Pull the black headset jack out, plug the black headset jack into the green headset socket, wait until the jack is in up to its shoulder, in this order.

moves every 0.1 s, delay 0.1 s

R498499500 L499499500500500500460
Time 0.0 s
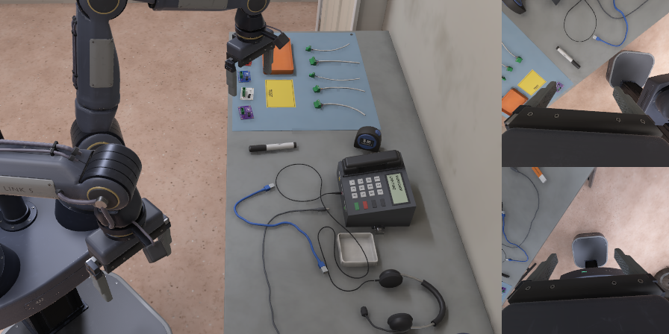C546 R458692372500600500431500427110e380634380 L503704514500600500431500427110e431629488

L504501496500498500460
L514504490500495500460
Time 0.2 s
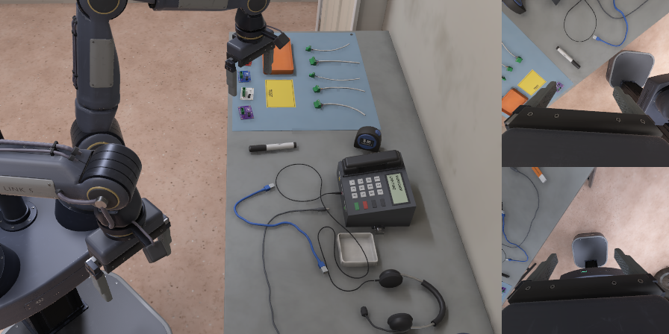C546 R458692372500600500431500427110e380634380 L503704514500600500431500427110e431629488

R499500500 L525509483500492500460
L535512478500488500460
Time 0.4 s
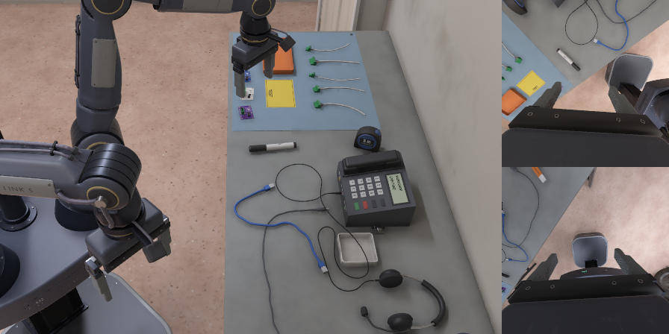C546 R458692372500600500431500427110e380634380 L507705512500600500435500424085e433630489

L539515475500486499460
L540516473500486499461
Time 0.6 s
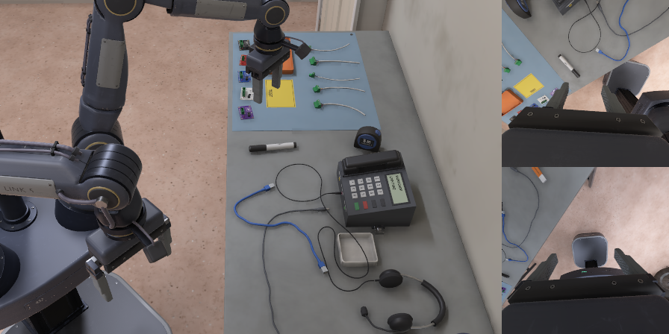C546 R458692372500600500431500427110e380634380 L515708507499600500442500418056e439631490

L539517473500487500500
L540519473500486500500
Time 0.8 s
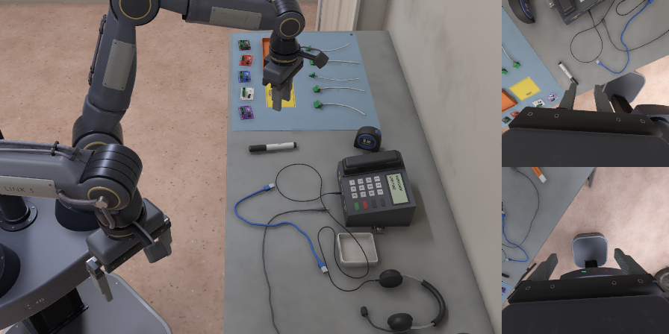C546 R458692372500600500431500427110e380634380 L524712502500600500451500413027e446634492

L540521475500486499500
L538522476500486499500
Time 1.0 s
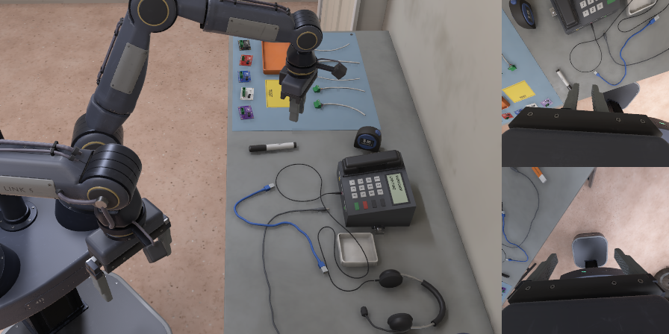C546 R458692372500600500431500427110e380634380 L533716496499600500460500409024e455638492

L537525476500486499500
L536529477500486499500
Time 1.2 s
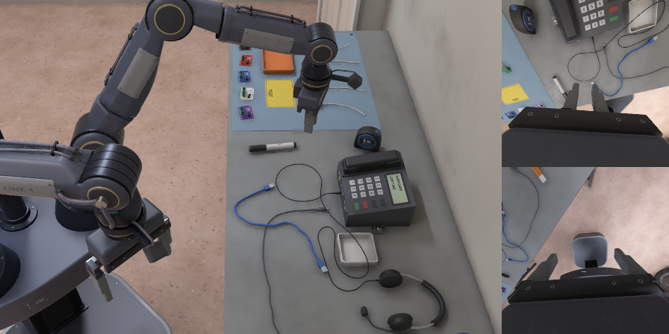C546 R458692372500600500431500427110e380634380 L541721491499600500469500405024e463642491

L532531479500486499500
L530535480500486499500
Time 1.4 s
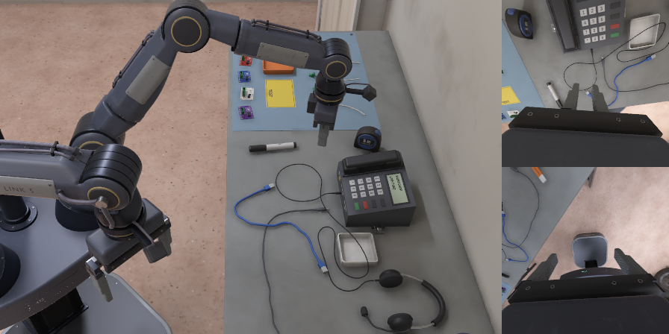C546 R458692372500600500431500428110e379633380 L549728487500600500479500402024e471648489

L524537484500487499500
L517537489500489499500
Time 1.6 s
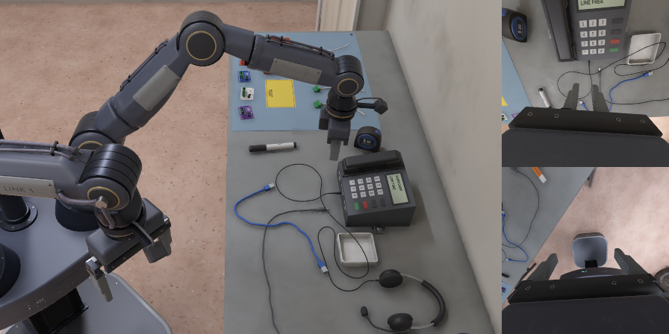C546 R458692372500600500431500427110e379633380 L555735483500600500489500401024e478654486

L510533493500491500500
L504525497500492499500
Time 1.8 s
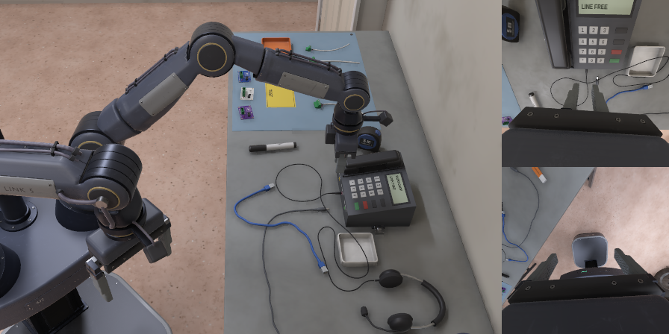C546 R458692372500600500431500427110e379633380 L558743481500600500497500400024e483659485

L500515499500495499500
L499505500
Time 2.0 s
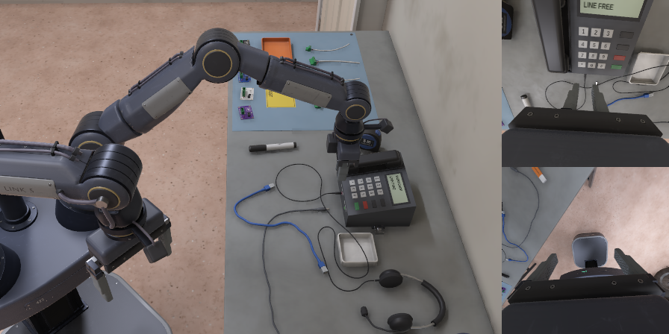C546 R458692372500600500431500427110e379633380 L559748480500600500502500400024e485662484

hold
hold
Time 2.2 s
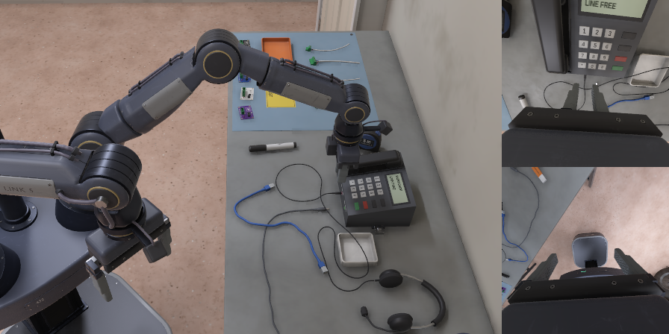C546 R458692372500600500431500427110e379633380 L559749480500600500503500400024e486663484

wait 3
L497498500
L497497500
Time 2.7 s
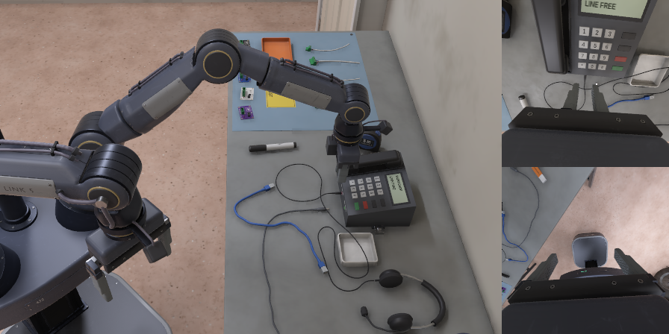C546 R458692372500600500431500428110e379633380 L559749480500600500503500400024e486663484

hold
hold
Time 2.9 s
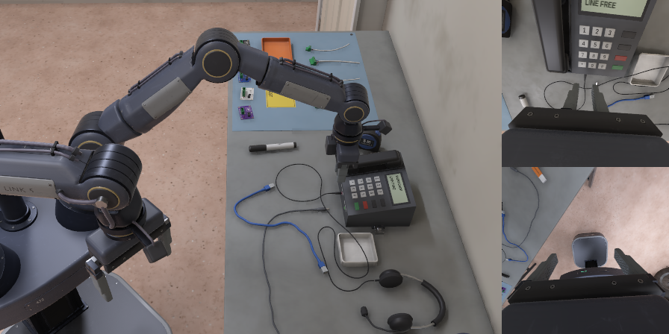C546 R458692372500600500431500427110e379633380 L559749480500600500503500400024e485662484

L499499500
L499501500
L498510500
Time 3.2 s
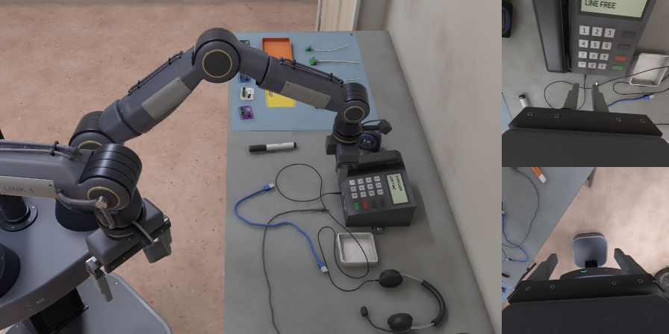C546 R458692372500600500431500427110e379633380 L559749480500600500503500400024e485662484

L498519500
L498527500
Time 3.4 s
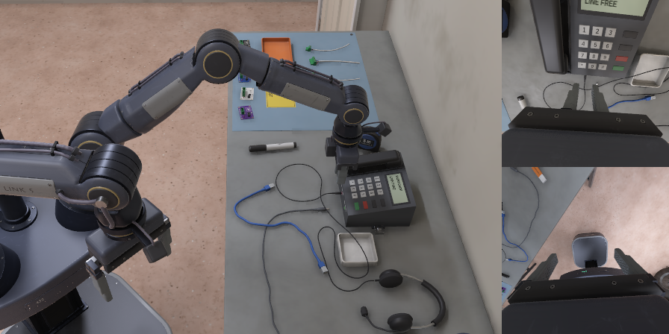C546 R458692372500600500431500427110e379633380 L559752480500600500503500400024e486663484

L498530500e509515504
L498527501
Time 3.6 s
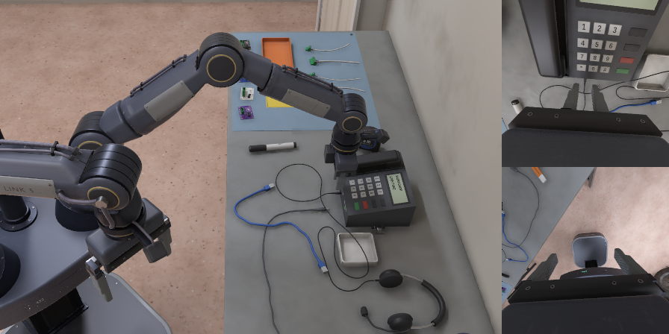C546 R458692372500600500431500427110e379633380 L559758480500600500503500400024e487665484

L498521501
L499513500
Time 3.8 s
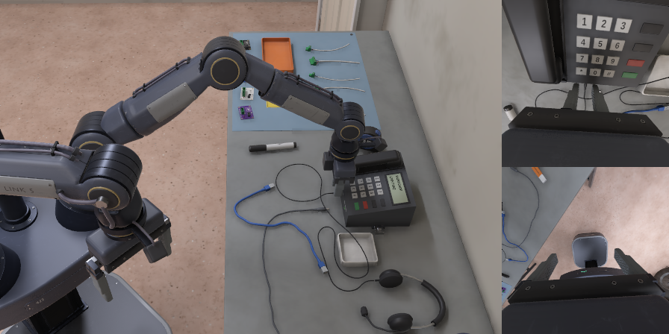C546 R458692372500600500431500427110e379634380 L559763480500600500503500400024e489668485

L499509500
L499504500
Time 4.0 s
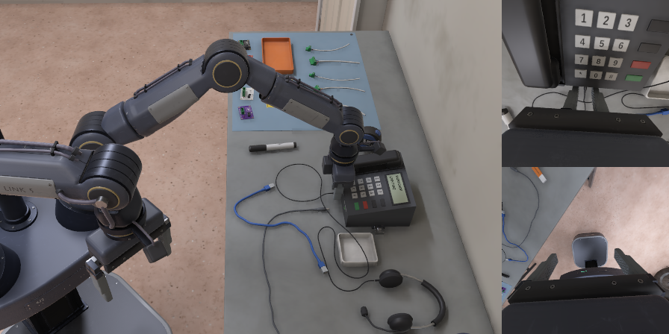C546 R458692372500600500431500427110e379634380 L559766480500600500503500400024e490669485

hold
hold
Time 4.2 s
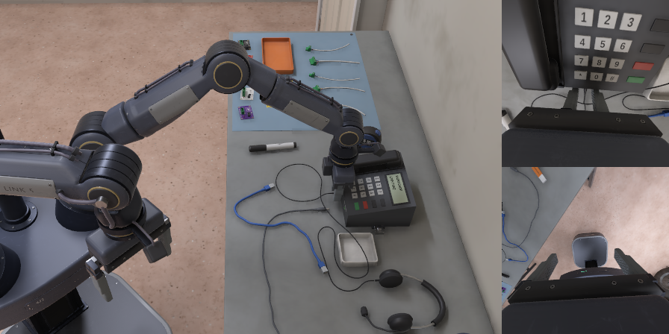C546 R458692372500600500431500427110e379634380 L559767480500600500503500400024e490670485

L499498500500500500476
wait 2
L498499500
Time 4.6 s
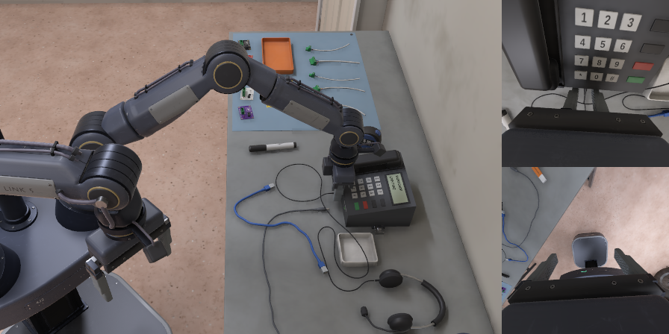C546 R458692372500600500431500427110e379634380 L559767480500600500503500400024e490670485

hold
hold
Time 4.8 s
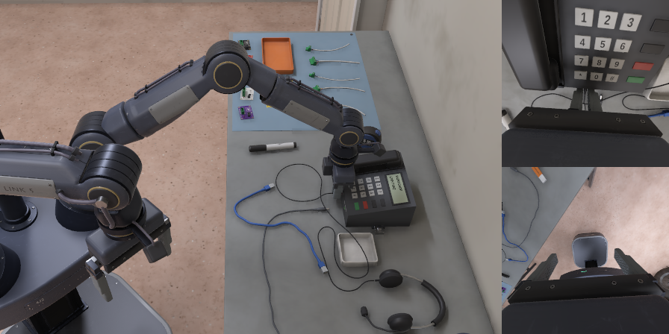C546 R458692372500600500431500427110e379634380 L559767480500600500503500400006e490670485

hold
L497499500
L494499500
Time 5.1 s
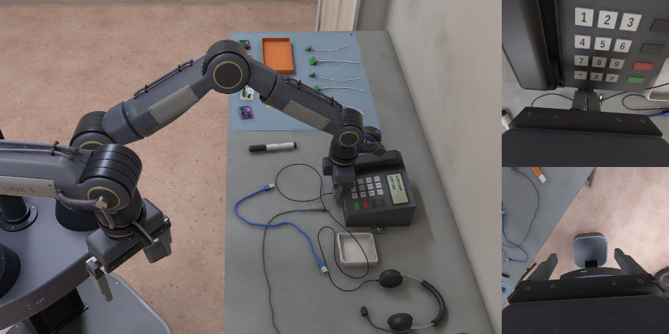C546 R458692372500600500431500427110e379634380 L559767480500600500503500400005e490670485

L490499500
L486499500
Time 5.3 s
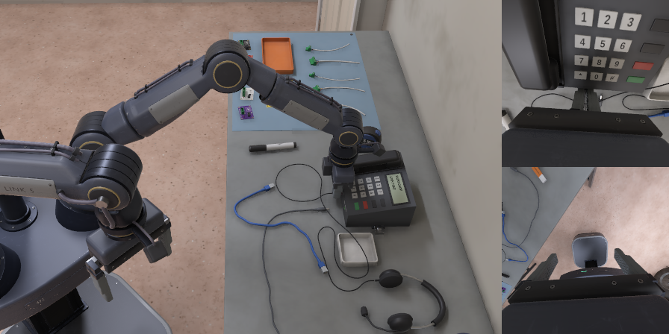C546 R458692372500600500431500427110e379634380 L559767480501600500503500400005e490669485

L485498500
L489496500
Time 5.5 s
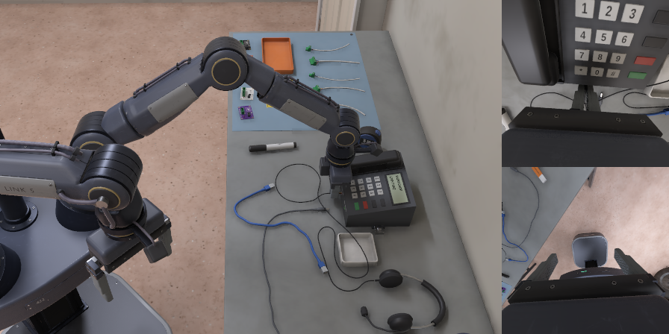C546 R458692372500600500431500427110e379633380 L556767480500600500503500400005e489668485

L494490499
L496483498
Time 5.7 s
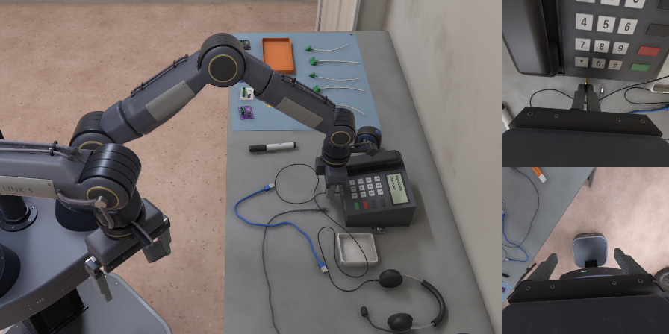C546 R458692372500600500431500427110e379633380 L554767480500600500503500400005e488666486

L497479494
L498480489
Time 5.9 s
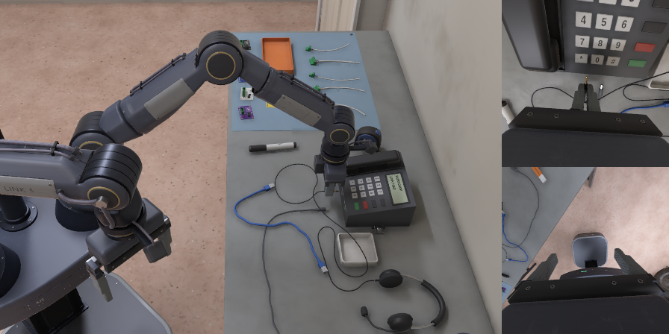C546 R458692372500600500431500427110e379634380 L553764480500600500503500400005e486664485

L499487483
L500495479
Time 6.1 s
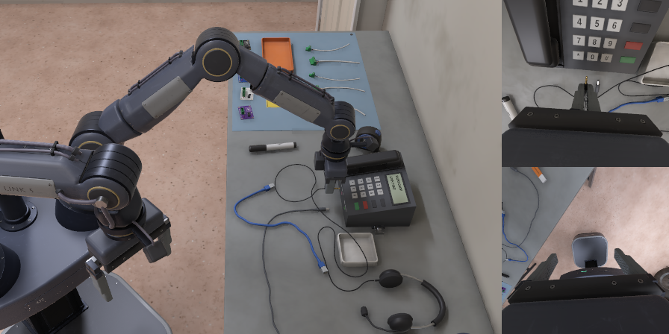C546 R458692372500600500431500427110e379634380 L553760478500600500503500400005e485662485

L500506478
L501516481
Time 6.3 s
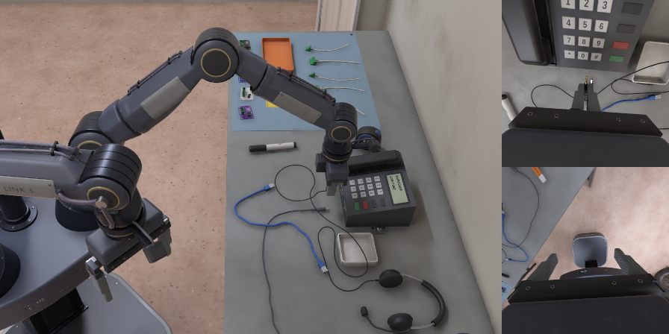C546 R458692372500600500431500428110e379634380 L553759474500600500503500400005e485662483

L501519488
L501518493
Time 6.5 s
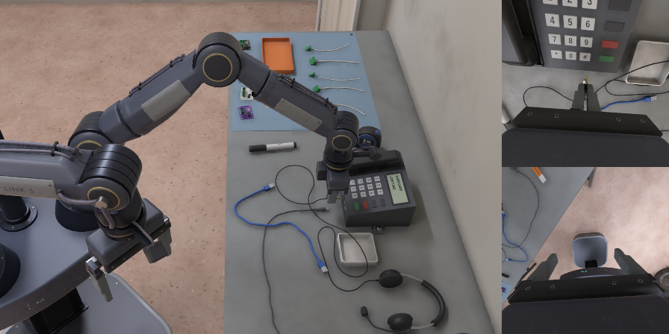C546 R458692372500600500431500427110e379634380 L554762469500600500503500400005e487663481

L500510497
L500504499
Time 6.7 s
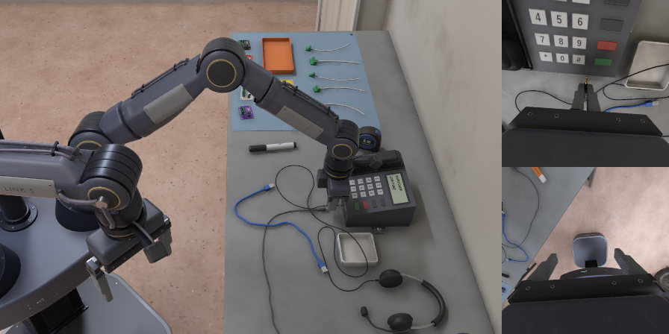C546 R458692372500600500431500427110e379634380 L554766468500600500503500400005e488666480

hold
hold
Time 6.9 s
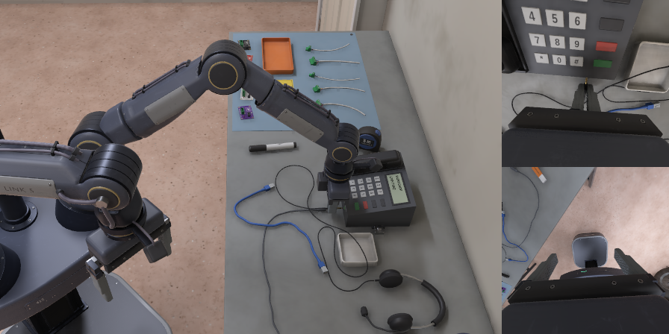C546 R458692372500600500431500427110e379633380 L555767468500600500503500400005e489666479

hold
L501498500499500500500
L503499500
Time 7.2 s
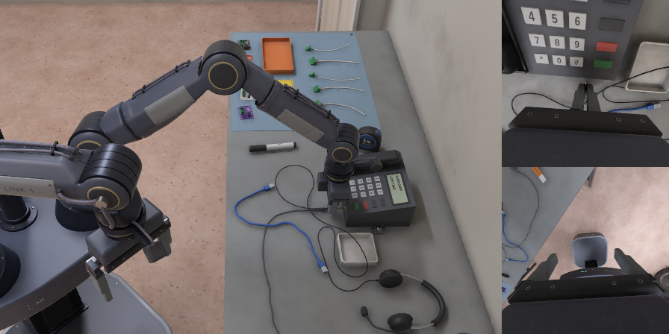C546 R458692372500600500431500428110e379633380 L555767468500600500503500400005e489666480

L504499501
L505499500
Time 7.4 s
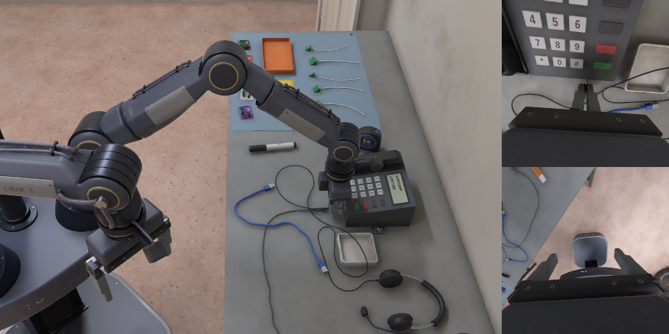C546 R458692372500600500431500427110e379634380 L555767468500600499503499400005e489667480

L507498500
L507499500
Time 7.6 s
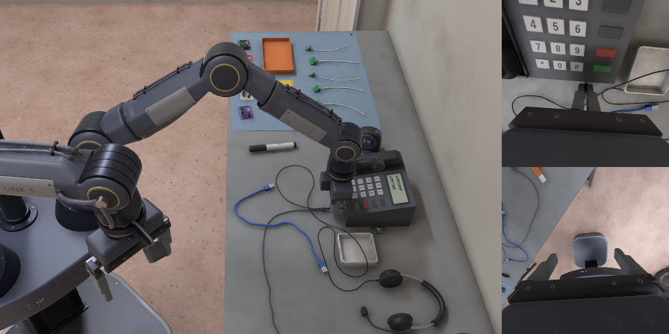C546 R458692372500600500431500427110e379634380 L557767468500600499503499400005e490668480

L508499500
L508499500
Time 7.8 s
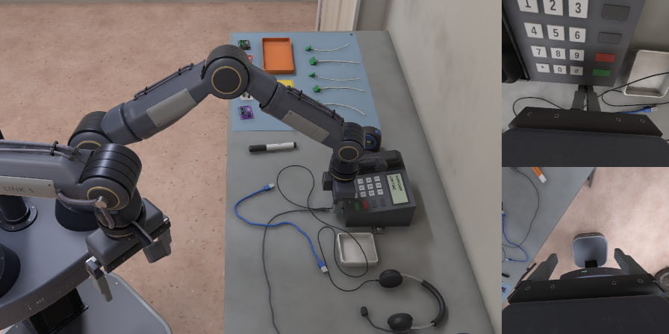C546 R458692372500600500431500427110e379634380 L558767468499600499503499400005e491669479

L507499500
hold
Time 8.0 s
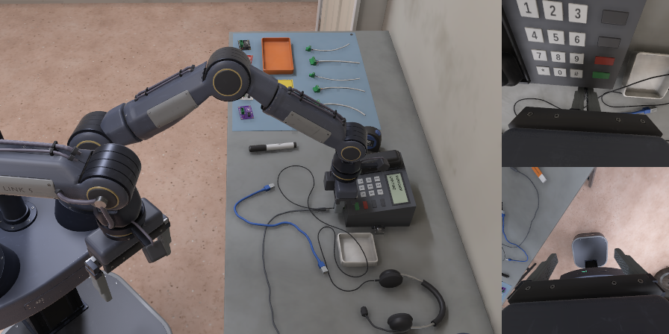C546 R458692372500600500431500427110e380634380 L559767468499600499503499400005e492671479

L501499500
L498499500
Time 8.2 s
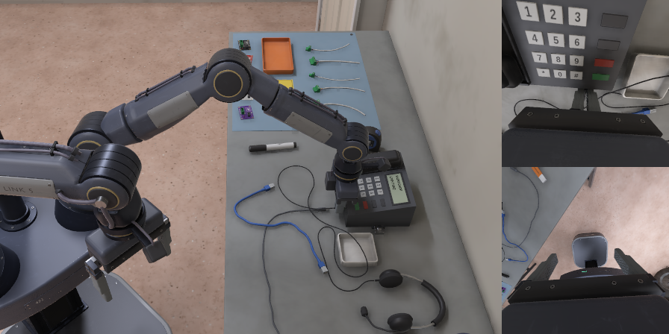C546 R458692372500600500431500427110e380634380 L559767468499600499503499400005e492671479

L497499500
hold
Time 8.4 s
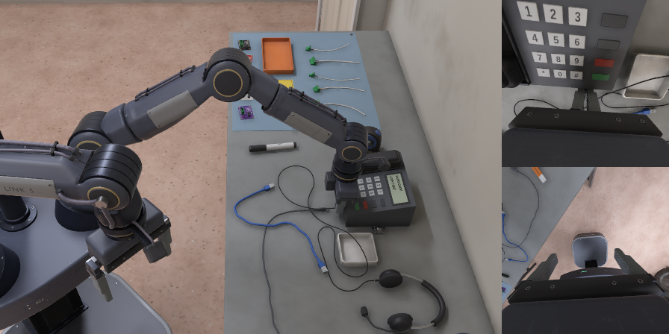C546 R458692372500600500431500428110e380634380 L559767468500600499503499400005e491670479

hold
L497499500500499500531
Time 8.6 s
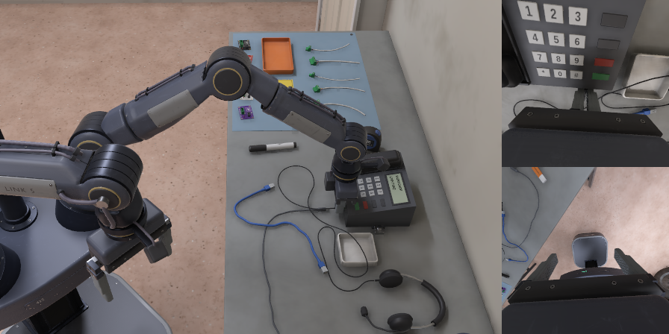C546 R458692372500600500431500428110e380634380 L559767468500600499503499400005e491670479

hold
hold
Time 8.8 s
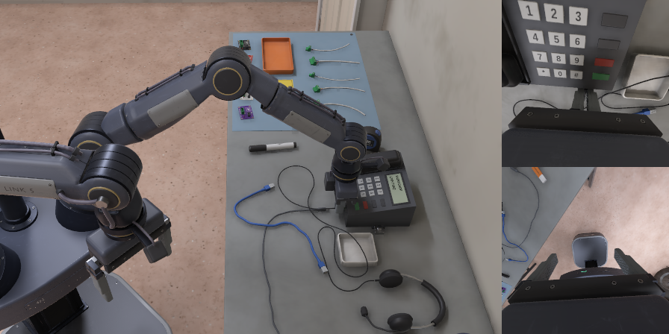C546 R458692372500600500431500428110e379634380 L559767468500600499504499400005e491670479

hold
hold
